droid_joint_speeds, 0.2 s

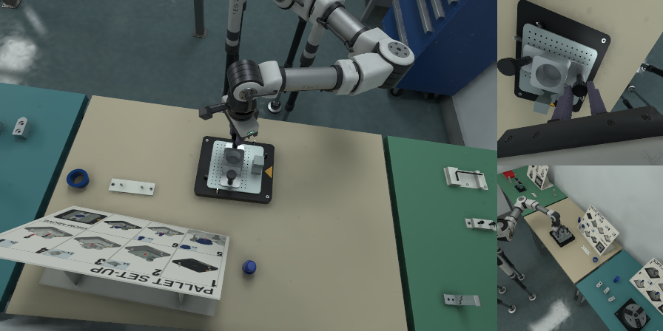R joints -46 92 85 119 85 94 -16, 649 -103 104, 0 0 -100, -84 -54 0, 25. Torso joints 623. Base. Camera 1048 -114 777, -42 7 -90, -8 99 11

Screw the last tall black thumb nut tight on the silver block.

[0.01, -0.03, -0.02, -0.01, 0.02, 0.03, 1.32, 1.00, -0.002, 0.000, 0.000, 0.00]
